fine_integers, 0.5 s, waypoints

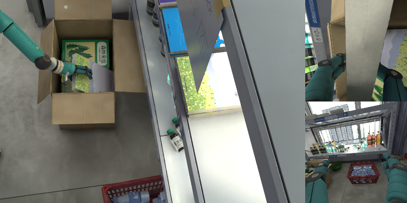R 331 -387 768, 91 41 -7, 40 -91 -8, 126, tips 0 -75 146, 12 74 147, -12 74 147. L 512 442 418, 77 17 -62, -61 -12 -78, 33, tips 0 33 146, 12 -18 147, -12 -16 147. Base. Camera 825 -589 2372, 0 44 -90, 99 15 8
33077,-38666,76763,-20458,-3494,-18752,12610,0,-7488,14559,1152,7366,14673,-1151,7366,14673,51245,44188,41834,-18161,14803,-7043,3299,0,3311,14610,1152,-1764,14672,-1151,-1632,14698,0,0,0

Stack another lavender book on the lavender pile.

33080,-38671,76758,-20452,-3489,-18754,12610,0,-7488,14559,1151,7366,14673,-1151,7365,14673,51300,44272,42032,-18134,14794,-7035,1394,0,3379,14594,1151,-838,14678,-1151,-521,14709,-7,-1,3
